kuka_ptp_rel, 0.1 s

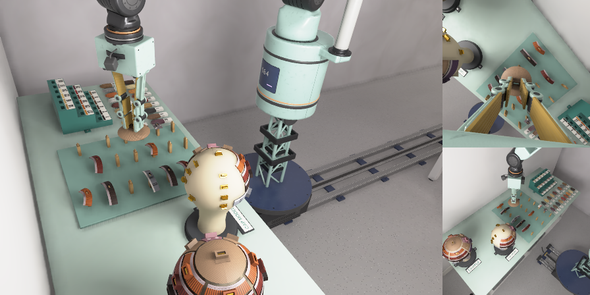R joints -18 47 94 -1 40 -19, 817 257 267, -2 -2 -100, 61 -79 0, 22. Torso joints 227. Camera 1040 1067 788, -44 -68 -59, -87 49 8

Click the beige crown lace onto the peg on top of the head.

PTP_REL {A1 -1.45, A2 -0.75, A3 0.22, A4 0.10, A5 0.63, A6 -1.26}
GRIP(0.2)
